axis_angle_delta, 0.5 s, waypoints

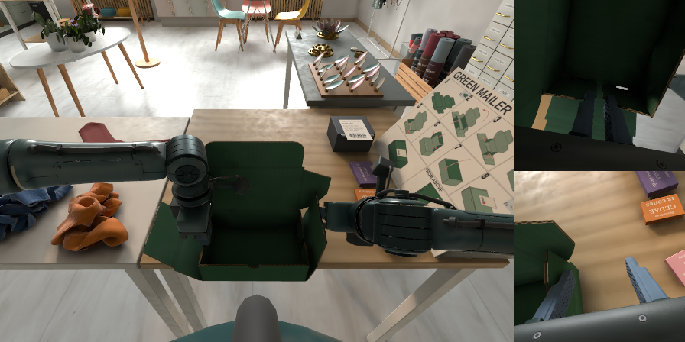R 433 -169 110, 66 5 -75, 0 -100 -7, 66. L 408 108 68, 1 0 -100, -100 0 -1, 14. Base. Head 0 43. Camera 111 0 529, 73 0 -68, 0 -100 0

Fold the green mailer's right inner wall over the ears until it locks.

right position: 0.1 5.5 -0.6; rotation: 1.00 -0.01 0.01 6.5; gripper: 6.6
left position: -0.1 0.1 -0.7; rotation: 0.21 0.98 0.03 0.4; gripper: 1.7
